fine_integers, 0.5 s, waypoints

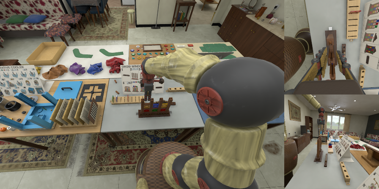R 439 162 277, 1 0 -100, 100 5 1, 28. Base. Camera 0 194 915, 58 1 -81, 1 -100 0
43893,16192,27670,21570,22746,35,2802,0,0,0

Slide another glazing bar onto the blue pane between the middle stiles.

51609,25531,25684,24022,20236,-49,2801,60,77,1
